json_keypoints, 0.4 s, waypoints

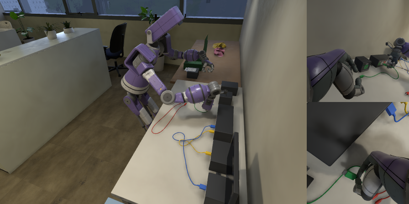R 523 -124 62, -22 80 -55, -6 -58 -81, 0, tips 17 37 107, 19 52 109, 7 45 65, -10 42 57. L 465 244 142, -11 -79 -60, -94 29 -21, 9, tips 18 -30 106, 18 -64 108, 6 -44 74, -10 -40 66. Base. Camera 577 -1213 817, -33 75 -57, 93 37 -6
{"right": {"points": [549.6, -220.1, 128.8, 523.4, -118.1, 70.5, 522.2, -129.7, 54.2], "thumb": [16.5, 36.7, 106.9], "index": [18.9, 52.2, 108.9], "middle": [6.6, 44.8, 64.8], "ring": [-10.3, 42.2, 57.5]}, "left": {"points": [477.6, 339.1, 213.8, 451.2, 248.3, 138.6, 478.0, 240.1, 144.5], "thumb": [17.6, -30.3, 106.2], "index": [18.0, -64.0, 107.6], "middle": [6.2, -43.9, 74.5], "ring": [-10.1, -40.0, 65.8]}, "base": [0.0, 0.0, 0.000]}

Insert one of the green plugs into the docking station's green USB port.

{"right": {"points": [554.4, -242.0, 94.9, 542.4, -133.3, 44.4, 538.4, -143.4, 27.6], "thumb": [18.0, 42.2, 104.5], "index": [19.9, 47.0, 105.7], "middle": [6.6, 44.9, 65.0], "ring": [-10.3, 43.0, 57.0]}, "left": {"points": [477.8, 339.0, 213.8, 451.2, 248.2, 138.5, 478.3, 239.9, 144.5], "thumb": [17.6, -29.4, 106.2], "index": [18.0, -64.3, 107.3], "middle": [6.0, -44.1, 74.0], "ring": [-10.1, -39.9, 65.7]}, "base": [0.0, 0.1, 0.000]}
